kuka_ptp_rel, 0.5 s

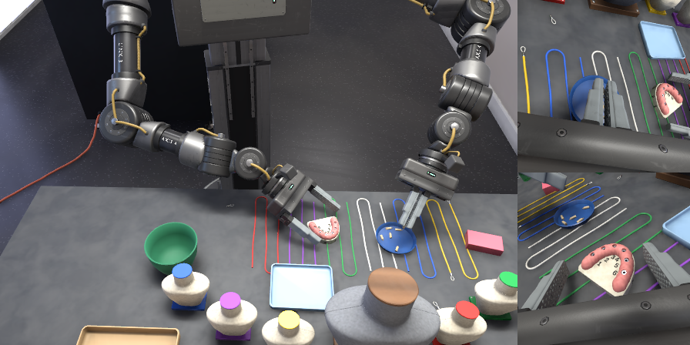R joints 45 13 -72 83 -10 -27 -128, 615 97 27, 58 69 -43, 76 -65 0, 95. L joints 71 49 -92 86 -22 -1 -88, 675 253 67, 56 -54 -63, -54 -81 21, 4. Torso joints 775. Camera 1187 -133 759, -71 11 -69, 17 99 -2

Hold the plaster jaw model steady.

R: PTP_REL {A1 -0.16, A2 -0.59, A3 -0.31, A4 -1.80, A5 0.58, A6 1.22, A7 -0.52}
R: GRIP(60.8)
L: PTP_REL {A1 2.11, A2 -2.84, A3 4.35, A4 -2.81, A5 -11.92, A6 5.91, A7 22.42}
L: GRIP(3.9)
